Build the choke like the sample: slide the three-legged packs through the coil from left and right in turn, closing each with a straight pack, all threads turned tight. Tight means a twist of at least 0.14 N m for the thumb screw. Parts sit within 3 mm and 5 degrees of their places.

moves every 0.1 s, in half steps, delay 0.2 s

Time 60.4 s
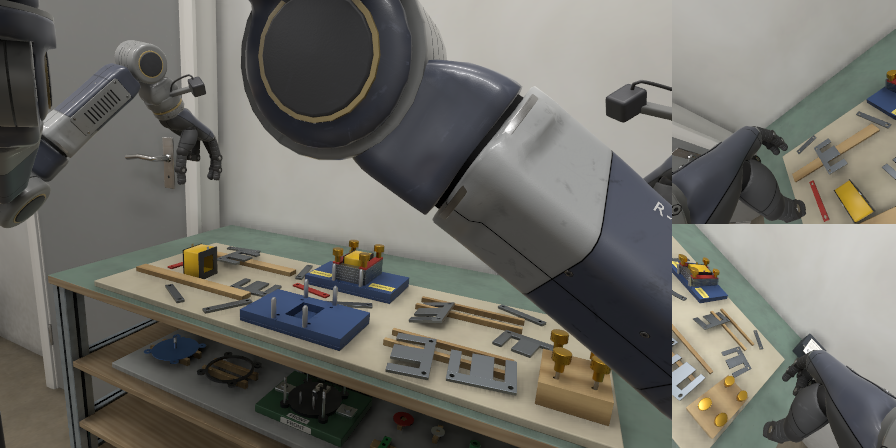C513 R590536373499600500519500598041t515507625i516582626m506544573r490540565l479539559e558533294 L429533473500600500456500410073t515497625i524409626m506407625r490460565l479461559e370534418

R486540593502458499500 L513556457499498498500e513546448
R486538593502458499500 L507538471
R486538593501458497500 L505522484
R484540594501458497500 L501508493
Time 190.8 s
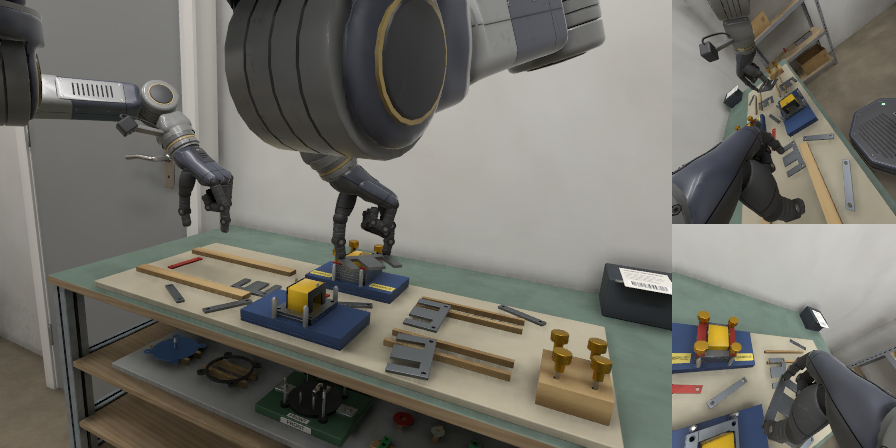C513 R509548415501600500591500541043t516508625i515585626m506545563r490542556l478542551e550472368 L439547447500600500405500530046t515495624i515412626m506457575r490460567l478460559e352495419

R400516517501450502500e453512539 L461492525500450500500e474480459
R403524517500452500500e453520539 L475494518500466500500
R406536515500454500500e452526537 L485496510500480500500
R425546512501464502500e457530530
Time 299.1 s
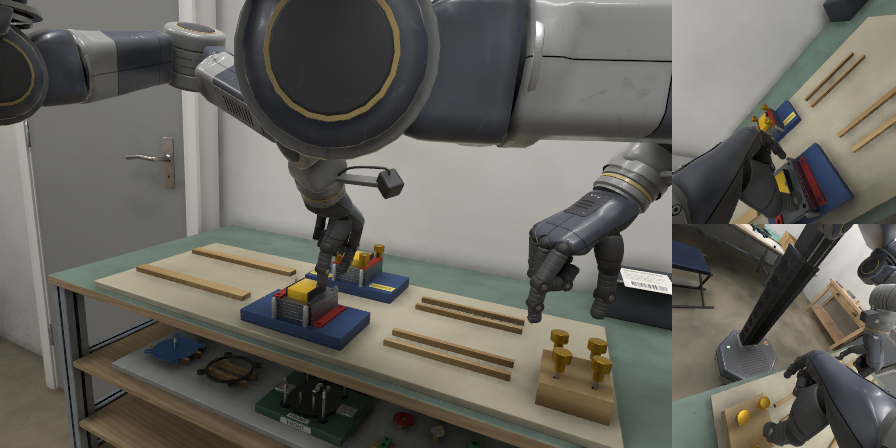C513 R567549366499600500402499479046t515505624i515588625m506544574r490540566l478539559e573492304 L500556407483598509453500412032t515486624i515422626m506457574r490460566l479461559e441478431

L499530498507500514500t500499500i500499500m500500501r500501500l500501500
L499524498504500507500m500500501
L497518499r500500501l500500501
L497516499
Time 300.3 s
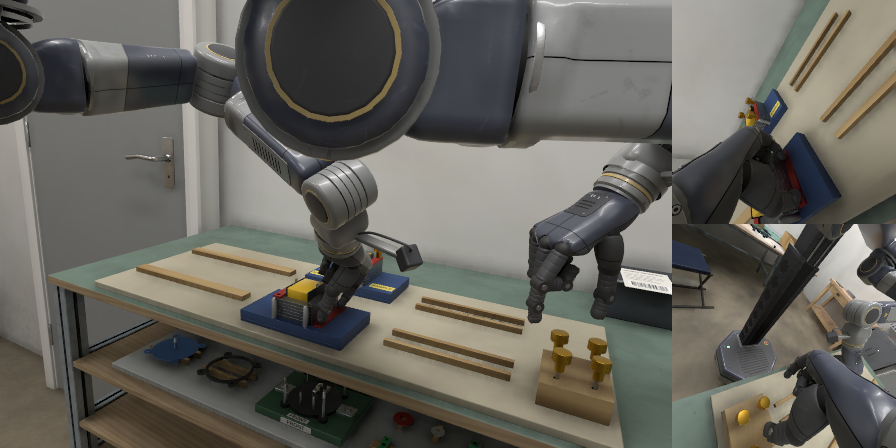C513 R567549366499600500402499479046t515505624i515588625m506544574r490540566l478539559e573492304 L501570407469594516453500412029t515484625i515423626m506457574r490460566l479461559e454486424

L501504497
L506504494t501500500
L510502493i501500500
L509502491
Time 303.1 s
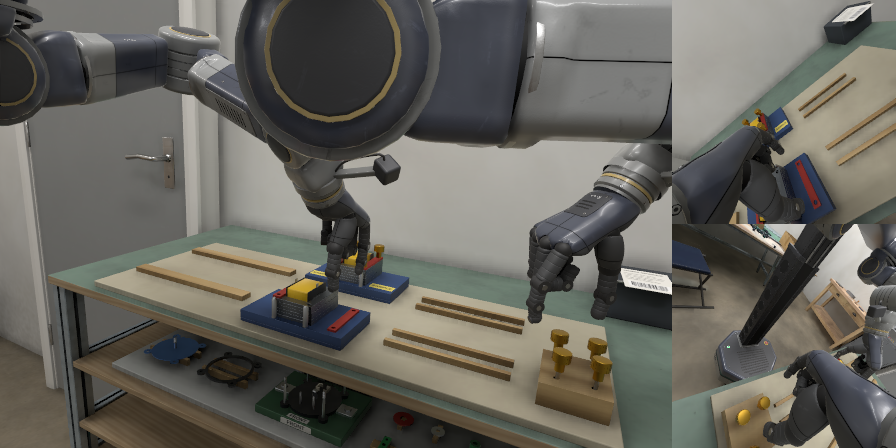C513 R567549366499600500402499479046t515505624i515588625m506544574r490540566l478539559e573492304 L505555405500600500453500412046t515495624i515412625m506457574r490460566l479461559e438479433

L503524496500498500500
L505536497
L504544498e517524493
L501544497500498500500
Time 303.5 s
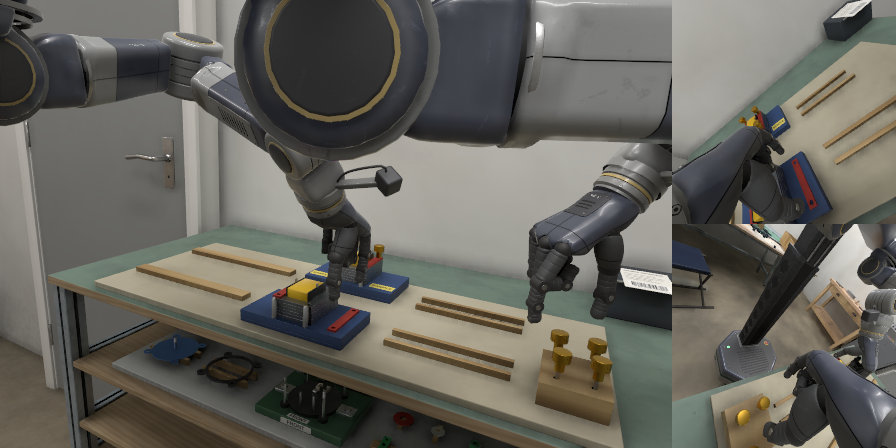C513 R567549366499600500402499479046t515505624i515588625m506544574r490540566l478539559e573492304 L506559404500600500454500411046t515495624i515412625m506457574r490460566l479461559e440481432

L497534499
L496524497
L497514499
L497510499
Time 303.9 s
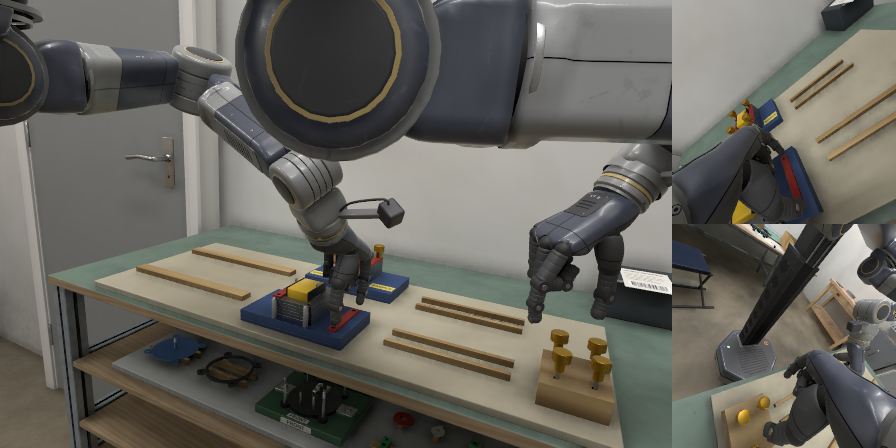C513 R567549366499600500402499479046t515505624i515588625m506544574r490540566l478539559e573492304 L506568404500600500454500411046t515495624i515412625m506457574r490460566l479461559e443487431

L497506499
L497506499
hold
L497504499
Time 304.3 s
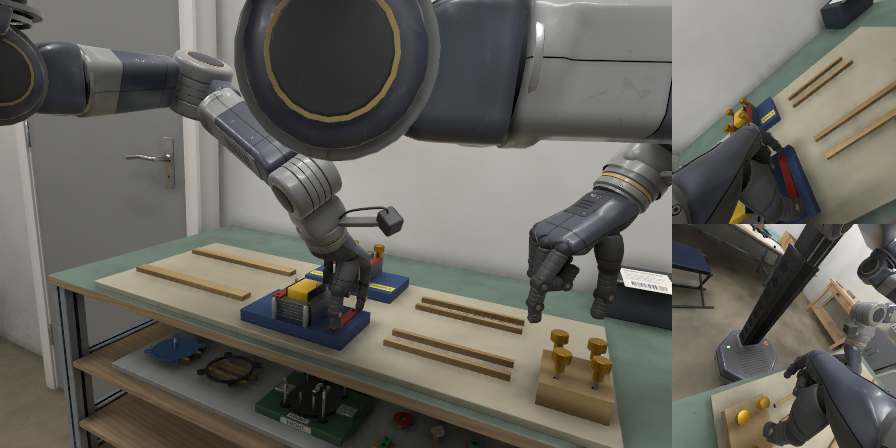C513 R567549366499600500402499479046t515505624i515588625m506544574r490540566l478539559e573492304 L507570404500600500454500411046t515495624i515412625m506457574r490460566l479461559e443489431

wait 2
Lt500494500i500504500
Li500505500
Lt500494500i500506500
Lt501499500
Li501506500
Li501506500
Li501501500
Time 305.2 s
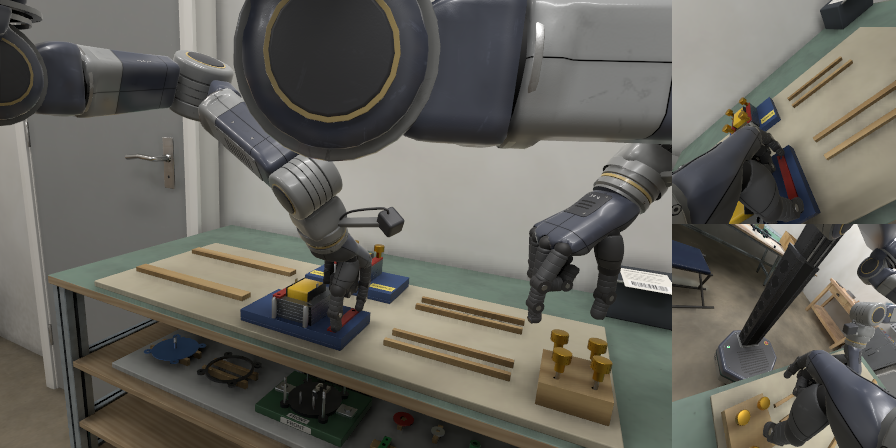C513 R567549366499600500402499479046t515505624i515588625m506544574r490540566l478539559e573492304 L507570404500600500454500411043t514494624i514415625m506457574r490460566l479461559e443489431

Lt501490500i501508500m500500499r500500499
Lt501482500i501516499m500500497r500500497l500500497
Lt502476499i502522498l501500497
Lm500500497r500500497
Lt502477498m500500497r500500497l501499498
Lm500500497r500500497l500500498
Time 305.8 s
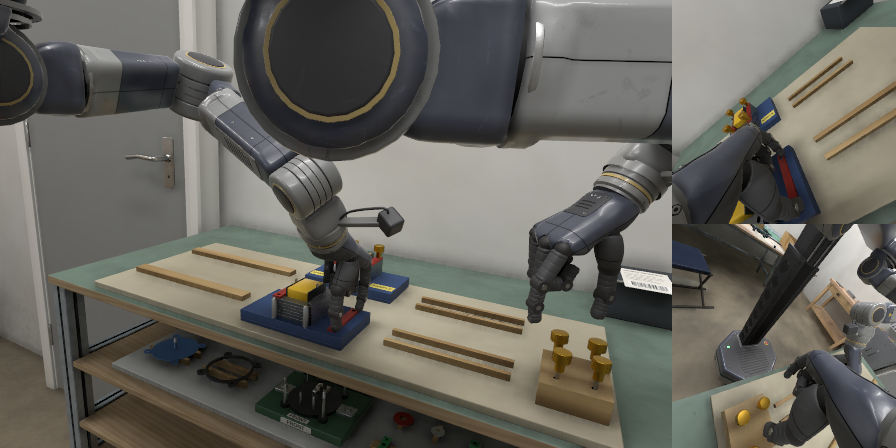C513 R567549366499600500402499479046t515505624i515588625m506544574r490540566l478539559e573492304 L507570404500600500454500411043t515494624i515416625m506457571r490460563l479461557e443489431

L496500497m500500497r500500497l500500498
L496496497m500500497r500500497l500500498
L497488499
L496480500m500500497r500499498l500499498e495482503
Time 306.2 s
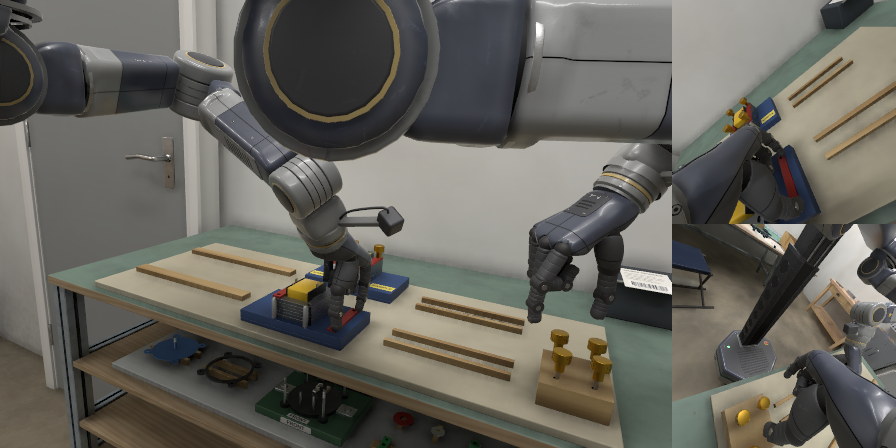C513 R567549366499600500402499479046t515505624i515588625m506544574r490540566l478539559e573492304 L507570404500600500454500411043t515493625i515415625m507456568r491460560l479460554e443489431

L484466504501502502500e488470504
L473456510503502505500
L476462510m500499498r499499499l500499499
L483476507502500504500
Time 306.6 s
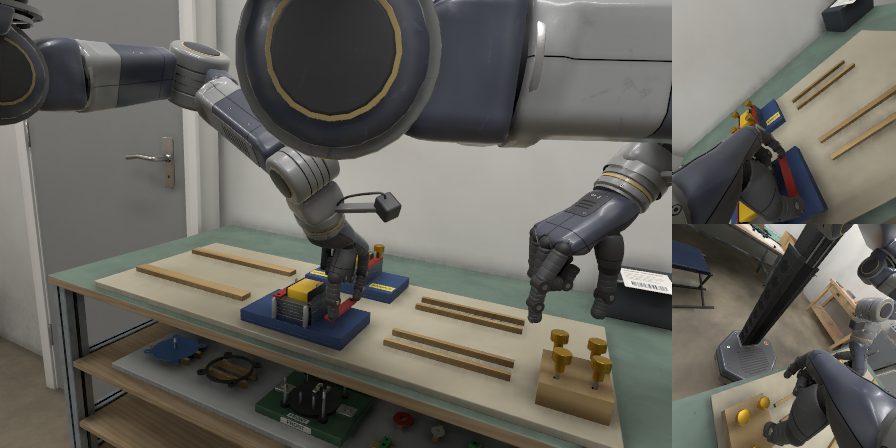C513 R567549366499600500402499479046t515505624i515588625m506544574r490540566l478539559e573492304 L505564405499600500454500411043t515493625i515416626m507456564r491459558l479459552e442485432

L492488502
Lm500499500r500499499
L497498499
hold
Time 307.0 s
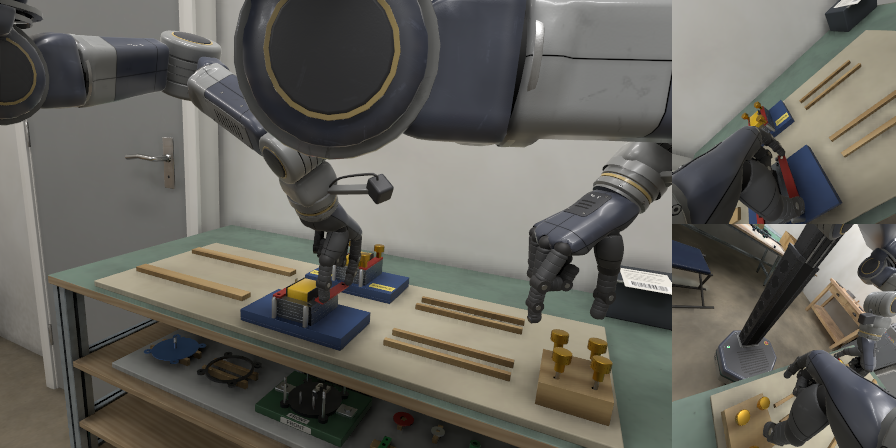C513 R567549366499600500402499479046t515505624i515588625m506544574r490540566l478539559e573492304 L502560406497600501454500411043t515493625i515416626m507455563r490459557l478459551e439481433

hold
L496500500
L493502504499502498500
L489506506
L486508507500502500500
L484506508
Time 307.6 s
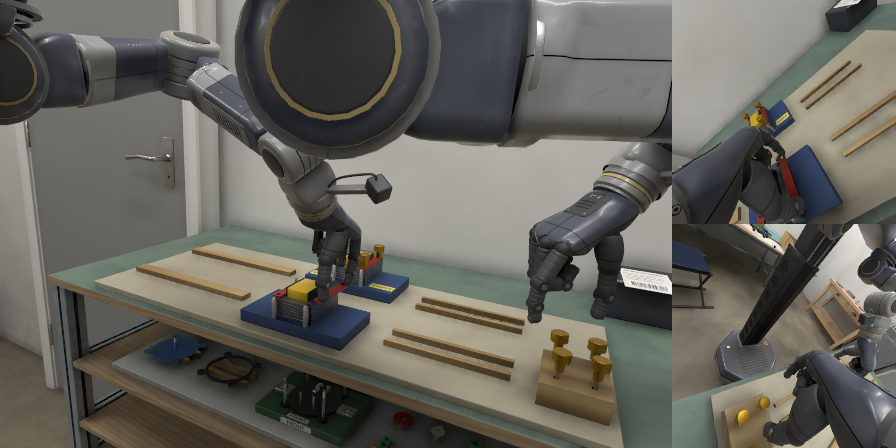C513 R567549366499600500402499479046t515505624i515588625m506544574r490540566l478539559e573492304 L501560407497600501453500412043t515493625i515416626m507455563r490458556l478459551e438481433

L486506507
L490504503
L494502501r500499500
Lt501484499i501515499m500501502r500500501l500500501
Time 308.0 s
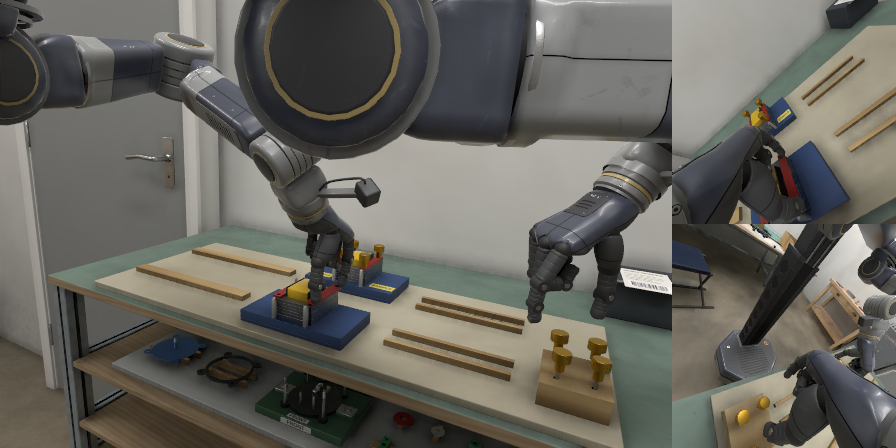C513 R567549366499600500402499479046t515505624i515588625m506544574r490540566l478539559e573492304 L499562409497600501452500412043t515493625i515416626m507455563r490458556l478459551e435482435

Lt500495500i500503500m500502507r500501506l501502505
Lt500503500i500494500m500501507
Lt499505500i499493500m500500506r500501507l501502506
Li499492500m500500505r500501505
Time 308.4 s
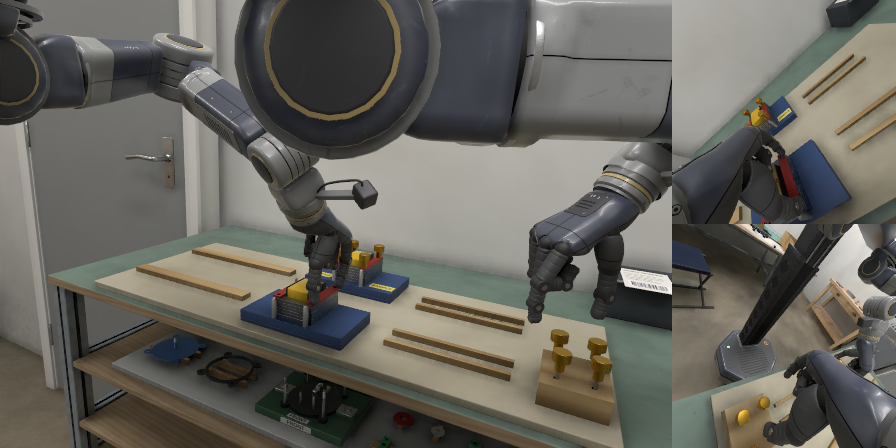C513 R567549366499600500402499479046t515505624i515588625m506544574r490540566l478539559e573492304 L498562409497600501452500412043t515493625i515415626m507456566r490458558l478459553e434482435

Lt500503500r500501503l500500502
Li500500499l500500501
Li500501500
hold
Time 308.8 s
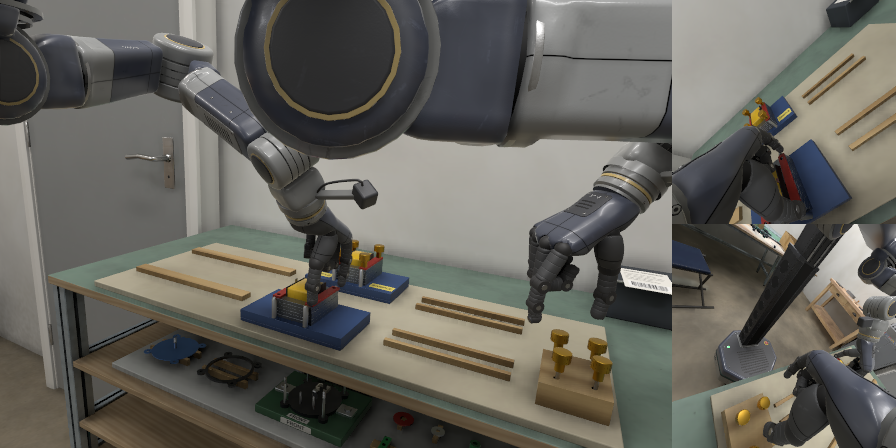C513 R567549366499600500402499479046t515505624i515588625m506544574r490540566l478539559e573492304 L498562409497600501452500412051t515498625i515407626m507457573r490460565l479461559e434482435

hold
Li500501500
hold
L497496499
L499494498503500501500e505490497
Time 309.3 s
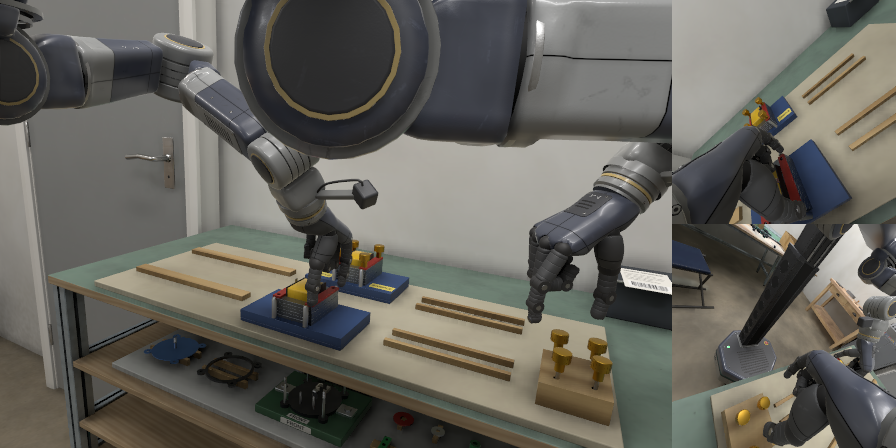C513 R567549366499600500402499479046t515505624i515588625m506544574r490540566l478539559e573492304 L498562409497600501452500412051t515498625i515408626m507457574r490460566l479461559e434482435

L503496494507500510500e527490488
L511498490510500519500
L516500487512498523500
L516500487511498521500t500497500i500503500
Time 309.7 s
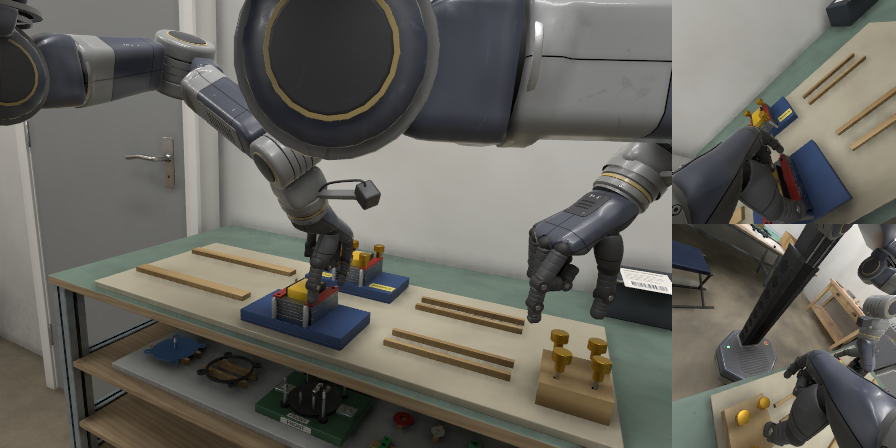C513 R567549367499600500402499479046t515505624i515588625m506544574r490540566l478539559e573492304 L499561408494600504452500412051t515498625i515409626m507457574r490460566l479461559e437481434

L507502492507500514500t500493500i500504500
L499504498t500495500i500505500
L496504500t500499500i500502500
L496504500t500497500i500504500
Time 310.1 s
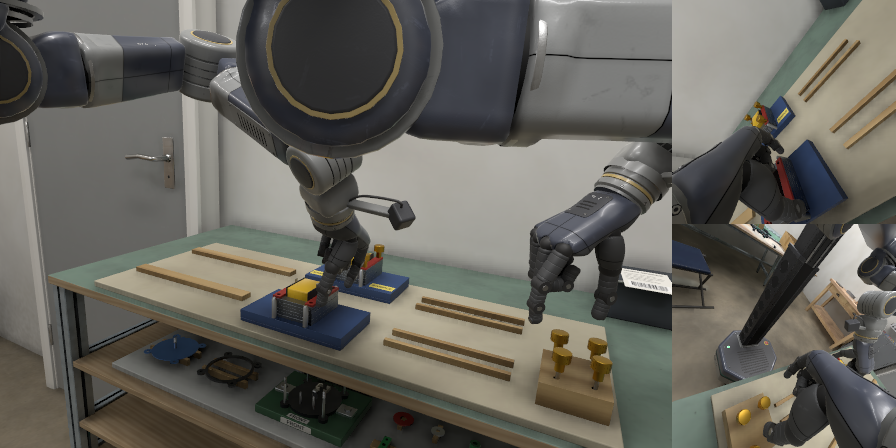C513 R567549366499600500402499479046t515505624i515588625m506544574r490540566l478539559e573492304 L502561406479597511453500412046t515495625i515412626m507457574r490460566l479461559e448481428

L497504499i500504500
hold
L496502500t500501500i501500500e498494501
L492500502t500493500i501508500m500500499r500500499l500500499
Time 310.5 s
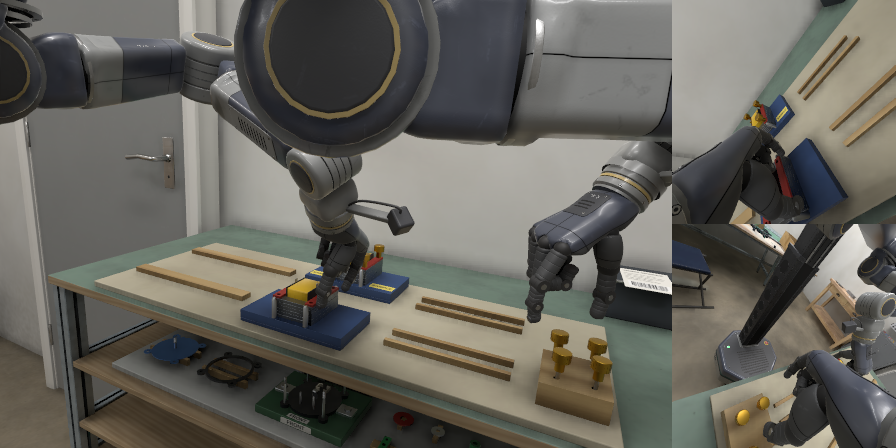C513 R567549367499600500402499479046t515505624i515588625m506544574r490540566l478539559e573492304 L501563407479597511453500412040t515491625i515416626m507457574r490460566l479461559e448482428

L490498503t500498500i500501500m500500501r500500501l500500501
L490498503t500495500i500506500m499500500r499500500l500499500
L492500502t500501500i500497500m500500501r500500501l500500501
L494500501i500497500
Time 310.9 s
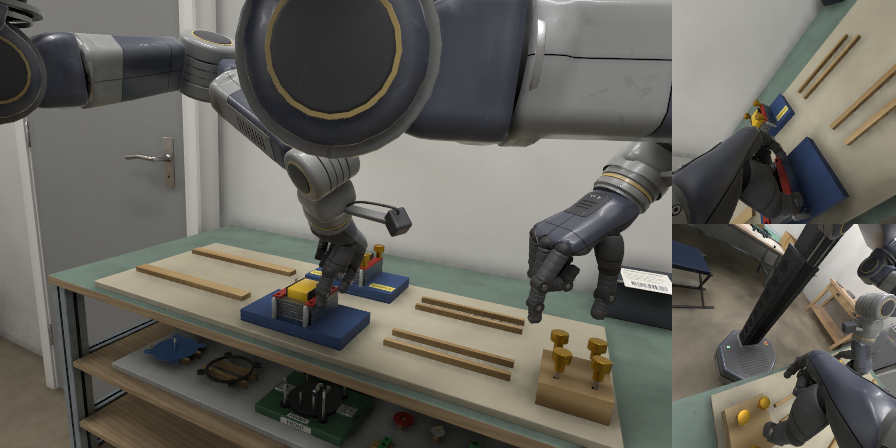C513 R567549366499600500402499479046t515505624i515588625m506544574r490540566l478539559e573492304 L500563407479597511453500412033t515487625i515421626m507457574r490460565l479461559e447481428

hold
L497498499t500504500i500496500
L501496497t500507500i500493500
L504492495498500496500
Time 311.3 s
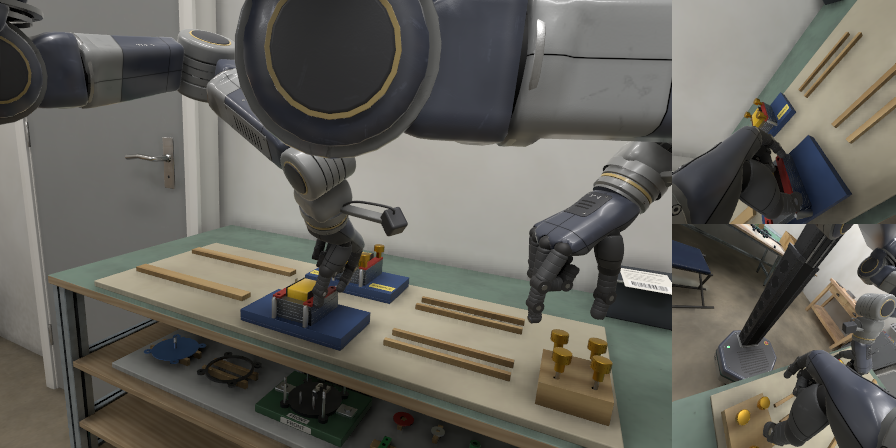C513 R567549366499600500402499479046t515505624i515588625m506544574r490540566l478539559e573492304 L500563407479597511453500412035t515488625i515419626m506457574r490460566l478461560e447481428

L506482494496500493500
L504472495493500488500
L499460498491500482500
L492454502491500478500e452474521
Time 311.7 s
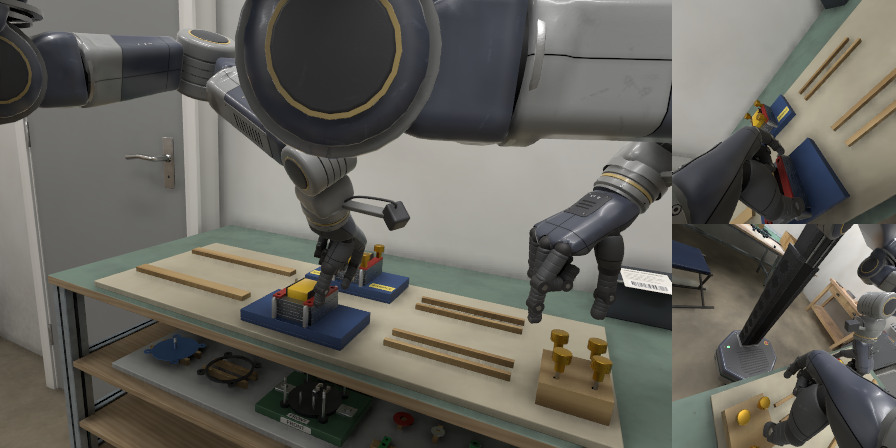C513 R567549366499600500402499479046t515505624i515588625m506544574r490540566l478539559e573492304 L501561407481598510453500412045t515494625i515412626m507457574r490460566l478461560e446481429

L490458503490500481500
L490466503493500486500
L492476502495500491500
L494486501497500495500
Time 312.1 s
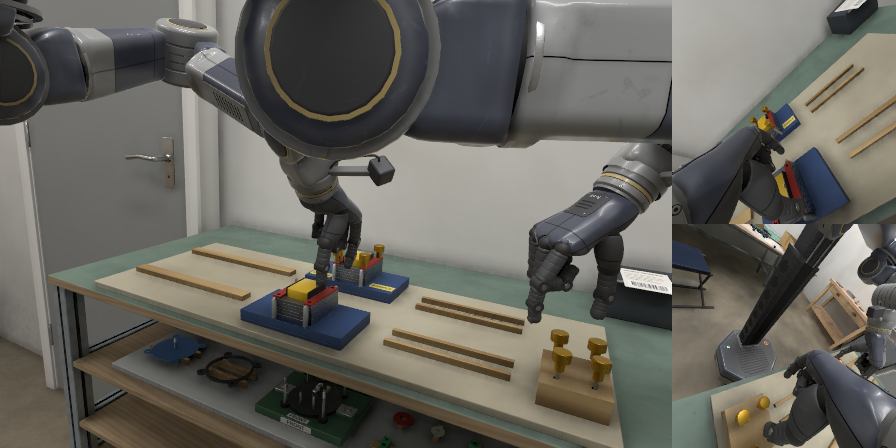C513 R567549366499600500402499479046t515505624i515588625m506544574r490540566l478539559e573492304 L501552407495600503453500412046t515495625i515412626m507457574r490460566l478461560e437476433

hold
hold
hold
Rt500499500i500501500m500500501
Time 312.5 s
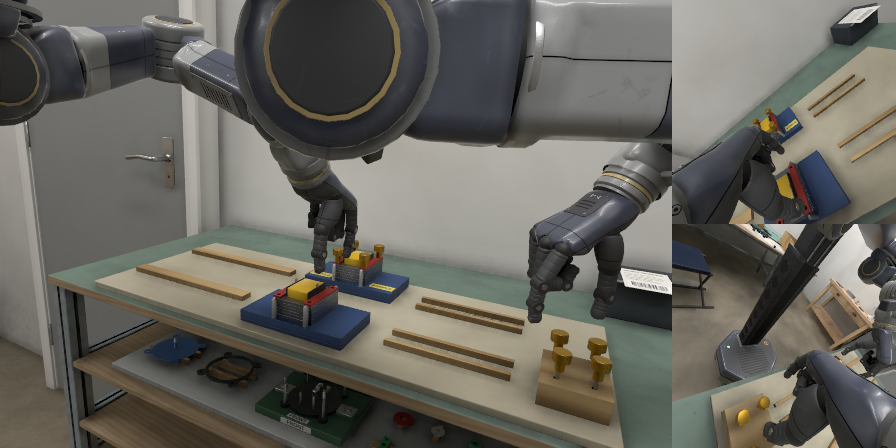C513 R567549366499600500402499479046t515505624i515588625m506544574r490540566l478539559e573492304 L500549407500600500453500412046t515495625i515412626m507457574r490460566l478461560e432475434

Rt500496501i502505501m499501512
Rt500490501i505509501m499514535
Rt500486499i506511500m499537546
Rt500488498i507512498m501557535
Rm501541516
Rm501526502
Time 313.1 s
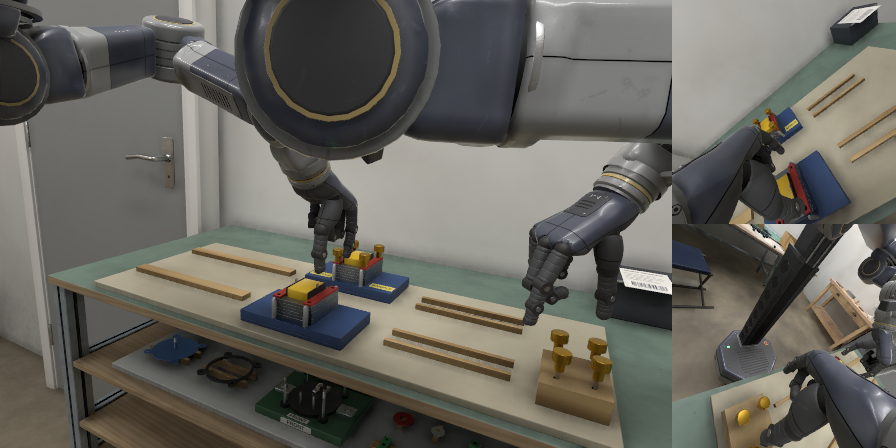C513 R567549366499600500402499479068t515495625i520598626m505557611r490540566l478539559e573492304 L500549407500600500453500412046t515495625i515412626m507457574r490460566l478461560e432475434

Ri500501500m501511499
hold
Le497512504
Rm500501500 Le493544513
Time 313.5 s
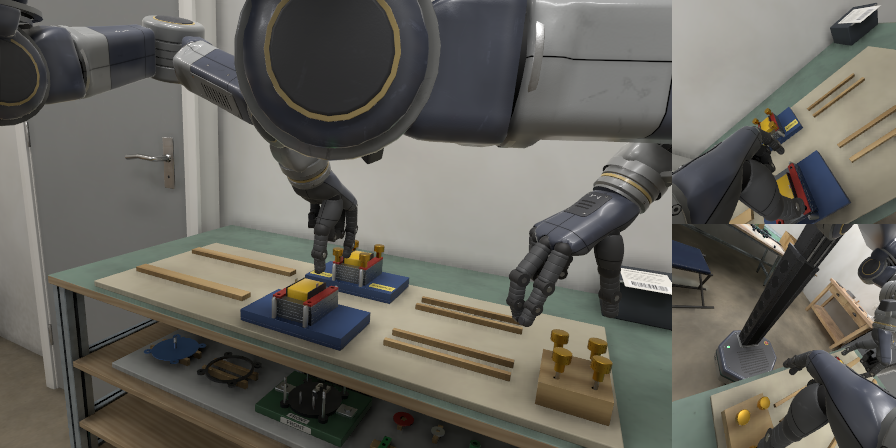C513 R567549366499600500402499479096t515488623i524606624m506604626r490540566l478539559e573492304 L500549407500600500453500412046t515495625i515412626m507457574r490460566l478461560e432475434

Le493562513
Le492568511
Le493570508
Le493570504
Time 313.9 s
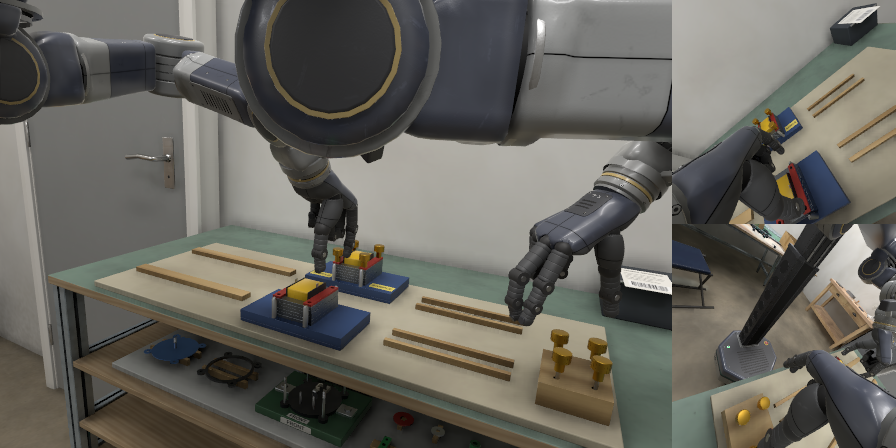C513 R567549366499600500402499479096t515488623i524606624m507606625r490540566l478539559e573492304 L500549407500600500453500412046t515495625i515412626m507457574r490460566l478461560e431483436

Rt500506501i500490501m500493500 L494500501e491562500
Rt500511501i500485501m500488500 L486498507500504500500
Rt500513501i500487501m500488500 L472498515499508498500
R498498501t500512500i500489500m500488500 L453498527499514498500
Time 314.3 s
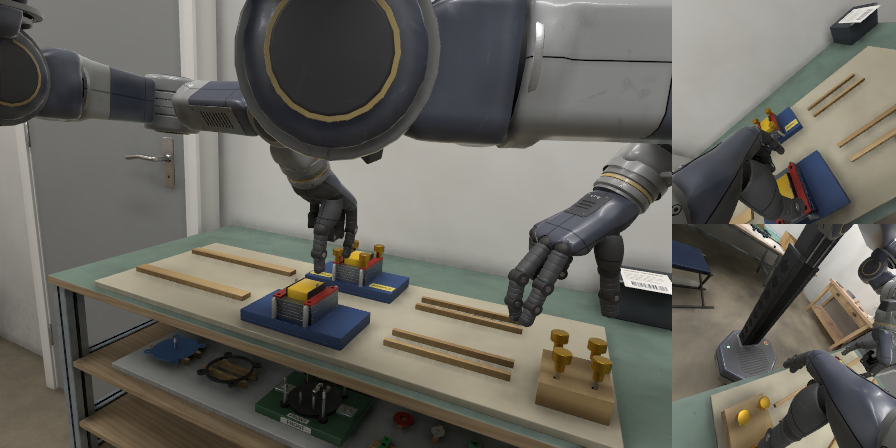C513 R567549366499600500402499479096t515490624i523603625m507605625r490540566l478539559e573492304 L500549407500600500453500412046t515495625i515412626m507457574r490460566l478461560e430498437

Rt500512500i500489500m500488500 L436496541500522500500
Rt500512500i500490500m500488500 L417494553500528500500e353486512
Rt500512500i500489500m500488500 L403494560500532500500e320484493
R496498497t500511500i500488500m500488500 L399494562500534500500e310486467
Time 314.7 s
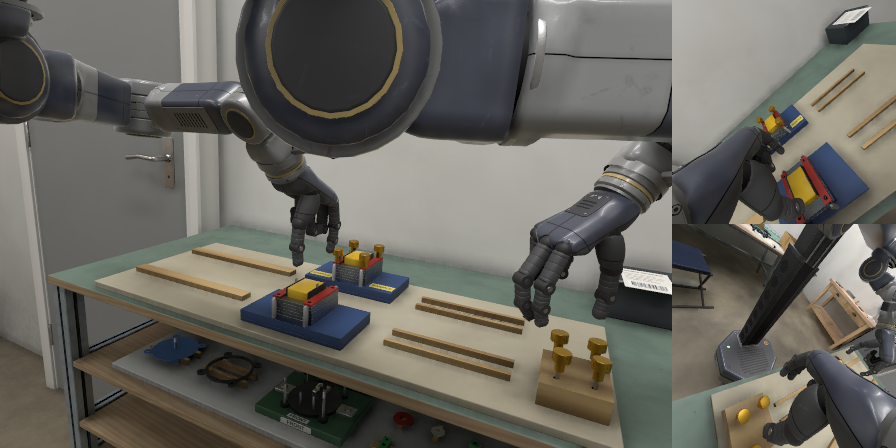C513 R567549367499600500402499479066t515506624i523585626m506588625r490540566l478539559e573492304 L491548414500600500443500418046t515495625i515412626m507457574r490460566l478461560e413498441

Rt500510500i500494500m500489500 L399494562500534500500e319490440
Rt500504500i500495500m500495500 L400496564500534500500e333488419
Rt500503500m500497500 L403494565500534500500e359484409
Rt500500499 L401494566500532500500e388484408
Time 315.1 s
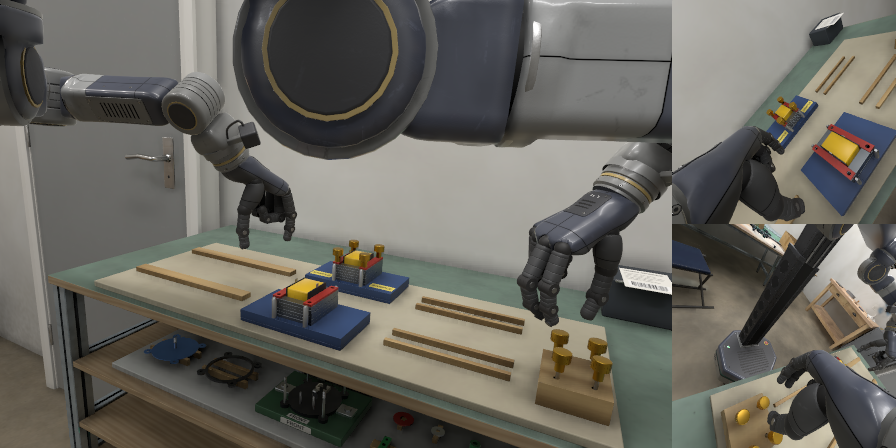C513 R567549367499600500402499479037t515520625i523572626m506573626r490540566l478539559e573492304 L469547427500600500424500435046t515495625i515412626m507457574r490460566l478461560e373495434

Rt500507499i500496499m500495499r500500499 L401494566502534499500
Rt500501500i500499500m500499500r500500501 L400494564502534499500
Rt500505499i500497499m500497499r500500499 L406496558500532500500
Rt500499500i500502500m500502500r500500501 L423496547500528500500
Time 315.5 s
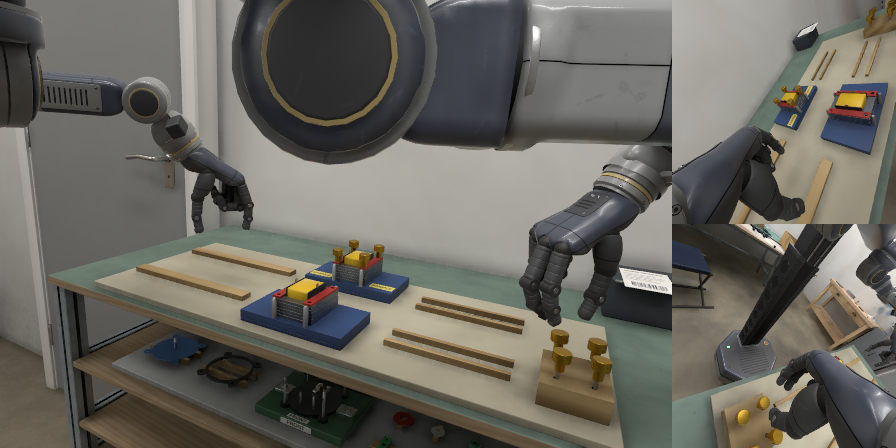C513 R567549367499600500402499479030t515523624i523568625m506569625r490540565l478539559e573492304 L447546442500600500410500456046t515495625i515412626m507457574r490460566l478461560e347493413

L442498535500524500500e492516484
L462498522501516502500e497504495
L479498511501508502500
L491498505
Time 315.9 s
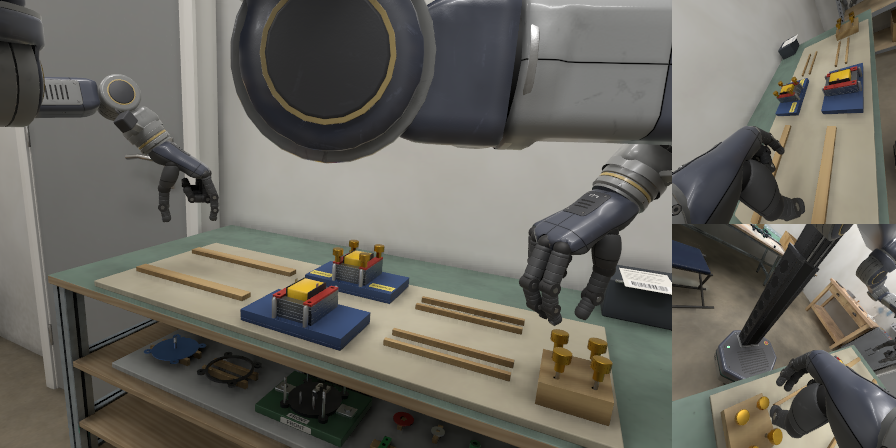C513 R567549367499600500402499479028t515525624i523569625m506569625r490540566l478539559e573492304 L430546453501600499403501475046t515495625i515412626m507457574r490460566l478461560e341499404

hold
hold
hold
hold
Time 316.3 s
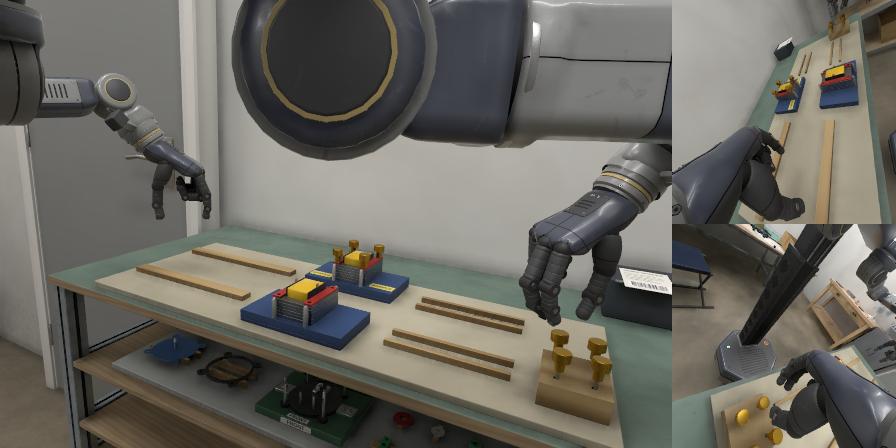C513 R567549367499600500402499479030t515525624i523569625m506569625r490540566l478539559e573492304 L427545455500600500402500479046t515495625i515412626m507457574r490460566l478461560e341499404

hold
L501500497
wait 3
R499504498
R500512496503500501500
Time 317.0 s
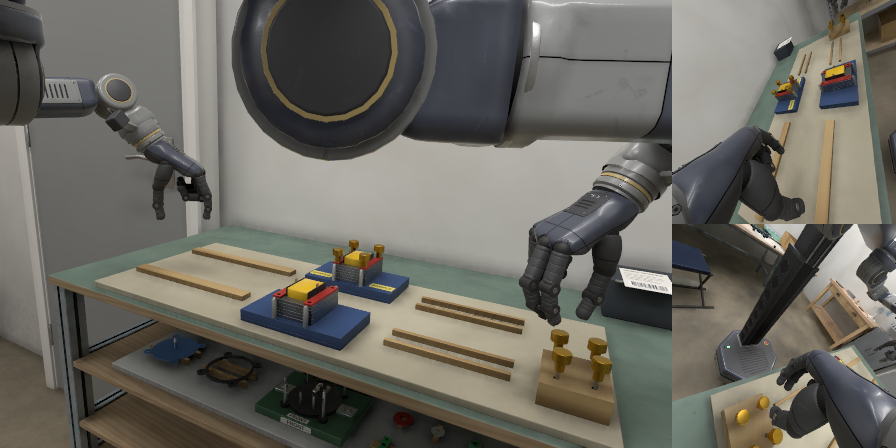C513 R567549367499600500402499479030t515525624i523569625m506569625r490540566l478539559e573492304 L427546455500600500402500479046t515495625i515412626m507457574r490460566l478461560e341499404

R501526493505500502500
R501536493505500502500
R502540495505500502500e498522496
R501538497505500502500e498514496
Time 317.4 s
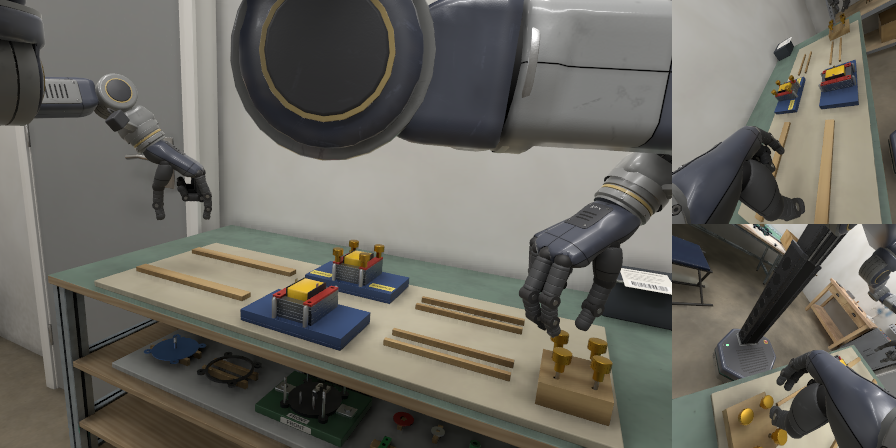C513 R567554366499600502402499479030t515525624i523569625m506569625r490540566l478539559e572494303 L427546455500600500402500479046t515495625i515412626m507457574r490460566l478461560e341499404

R499528498e499514503
R499516498e500512504
R499508498
hold
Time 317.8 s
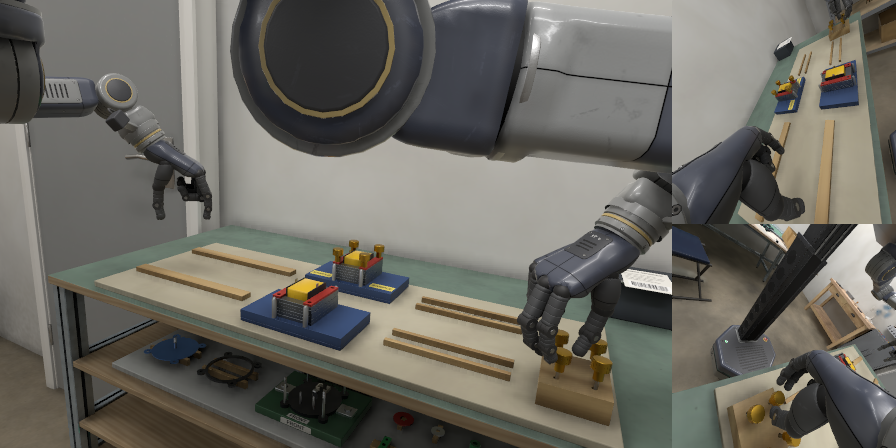C513 R567561366497600505402498479030t515525624i523569625m506569625r490540566l478539559e572498302 L428545455500600500402500479046t515495625i515412626m507457574r490460566l478461560e341499404

Rt500503500i500497500m500496500
Ri500496500
Ri500496500m500495500
Rt500503500i500496500m500495500
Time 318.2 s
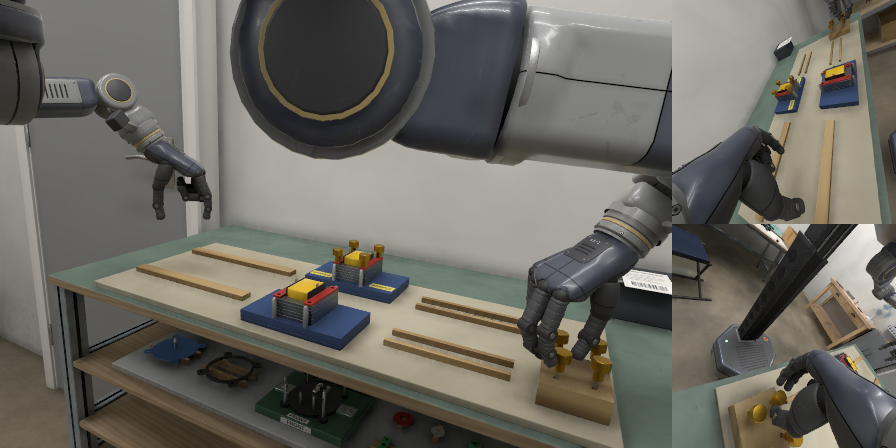C513 R567562366498600505402499479027t515526624i523568625m506567625r490540566l478539559e572499302 L427546455500600500402500479046t515495625i515412626m507457574r490460566l478461560e341499404

Ri500496500m500495500
Rt500503500i500496500m500495500
Ri500495500m500495500
Rt500498500i500495500m499500500
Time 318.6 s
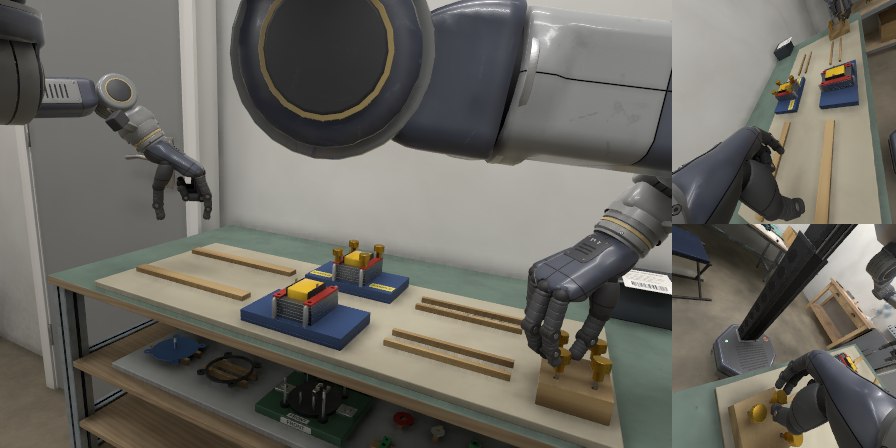C513 R567562366498600505402499479018t515529624i523563625m506561625r490540566l478539559e572499302 L427546455500600500402500479046t515495625i515412626m507457574r490460566l478461560e341499404

Ri500495500
Ri500495500m500501500
Rt500503500i500499500m501498500
Rt500509499i499498499m500495499r500500498l501500499
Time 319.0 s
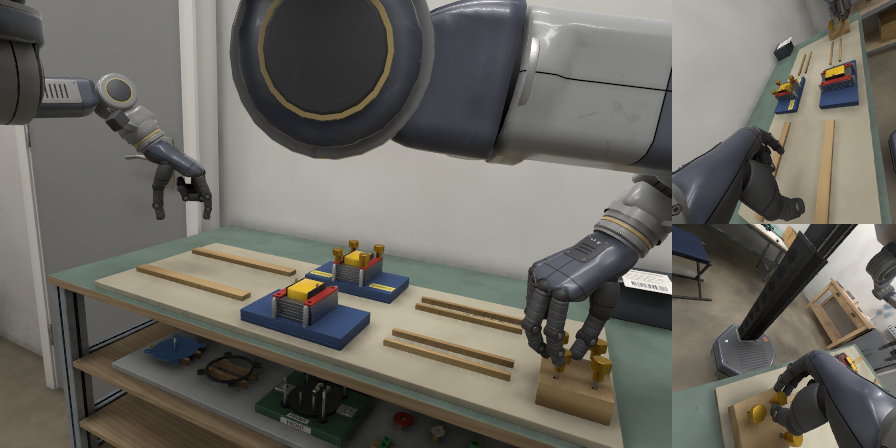C513 R567562366498600505402499479016t515528624i524557626m506561625r490540566l478539559e572499302 L427546455500600500402500479046t515495625i515412626m507457574r490460566l478461560e341499404

Rt500510498i499497498m500495498r500500497l501500497
R499494498t501511497i499495498m500494497
R499490498t501512497i499495498m500493497r500500497l501500497
R499480498t501513496i499495498m499492496r500500497
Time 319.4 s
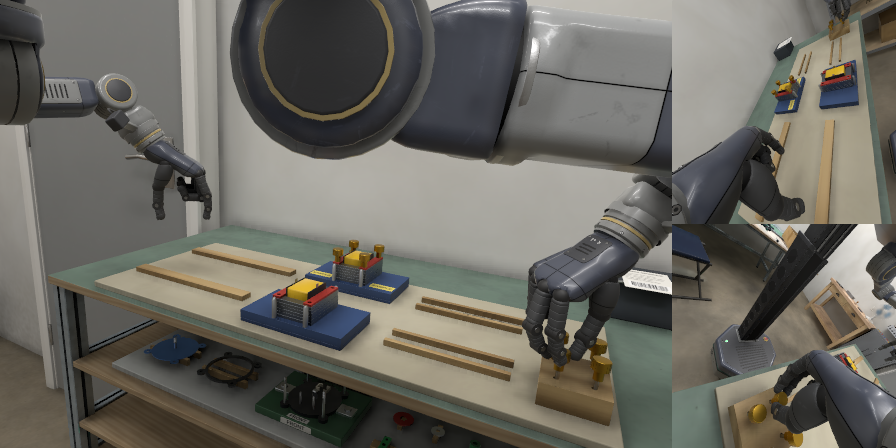C513 R567562366498600505402499479012t516530624i523555625m506560626r490540564l479539557e572499302 L427546455500600500402500479046t515495625i515412626m507457574r490460566l478461560e341499404

R499472498t500514496i499494498m499491496r500500497l500500498
R498464496r500500497l500500498
R500458496l500500498e501476497
R500460496r500501497l500501498e501472497
